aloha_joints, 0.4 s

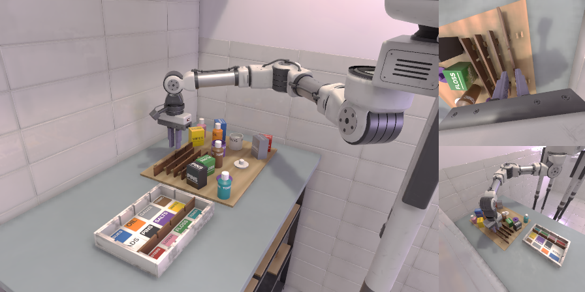R joints 40 92 -97 82 93 -84 -58, 828 6 83, -1 0 -100, 99 16 -1, 16. Torso joints 657. Base. Camera 140 711 562, 52 -74 -44, -80 -60 6
[0.697, 1.607, -1.692, 1.426, 1.628, -1.462, -1.010, 0.15, 0.657, 0.000, 0.000, 0.000]

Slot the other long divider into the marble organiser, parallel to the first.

[0.692, 1.578, -1.706, 1.402, 1.600, -1.442, -1.026, 0.15, 0.657, 0.000, 0.000, 0.000]
